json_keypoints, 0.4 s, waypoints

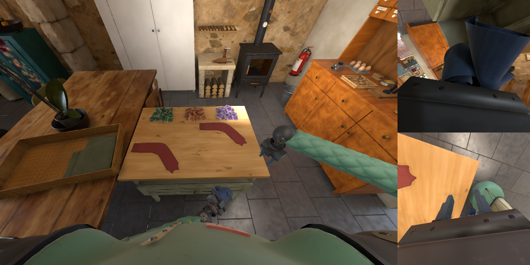R 507 -375 933, 0 1 -100, -86 -51 0, 48. L 381 -165 757, 71 -67 -21, 64 48 60, 4. Base. Head 0 50. Camera 134 -5 1609, 64 0 -77, 0 -100 0
{"right": {"points": [507.1, -376.7, 1053.1, 536.3, -358.0, 933.3, 477.4, -392.9, 933.0]}, "left": {"points": [296.0, -84.3, 782.5, 388.8, -159.1, 764.3, 373.5, -170.8, 749.8]}, "base": [0.0, 0.0, 0.000], "head": [-0.002, 0.872]}

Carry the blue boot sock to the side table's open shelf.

{"right": {"points": [507.1, -376.9, 1053.5, 536.3, -358.1, 933.6, 477.4, -393.1, 933.3]}, "left": {"points": [346.9, -104.7, 652.2, 450.7, -154.7, 617.1, 439.0, -166.5, 605.1]}, "base": [-0.1, 0.0, 0.000]}
